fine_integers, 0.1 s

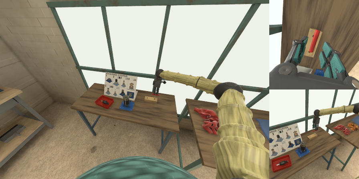R 866 -325 161, 1 1 -100, -94 34 -1, 45. Camera 135 -10 829, 76 -8 -64, -10 -99 0
86603,-32535,16081,-18013,25548,-4,4459

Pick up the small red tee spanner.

86632,-33009,15911,-18103,25676,9,4459
